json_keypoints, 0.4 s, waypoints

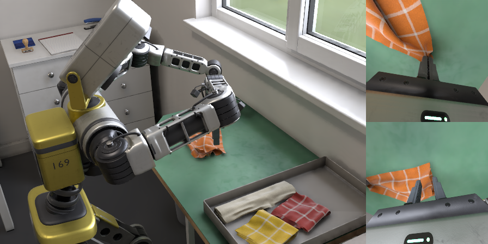R 466 35 61, 0 0 -100, -39 -92 0, 28. L 565 212 20, -1 -8 -100, 21 97 -8, 2. Base. Camera -151 -1078 875, 35 79 -50, 90 -43 -5
{"right": {"points": [465.3, 35.2, 181.5, 475.0, 57.3, 61.5, 456.2, 12.6, 61.5]}, "left": {"points": [566.1, 222.1, 139.6, 567.0, 222.9, 19.1, 562.4, 201.6, 21.0]}, "base": [0.0, 0.0, 0.000]}

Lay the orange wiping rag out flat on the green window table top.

{"right": {"points": [490.8, 27.6, 168.8, 493.6, 51.4, 48.8, 487.5, 3.4, 48.9]}, "left": {"points": [566.1, 222.1, 139.6, 566.8, 222.0, 19.2, 562.6, 202.5, 20.8]}}
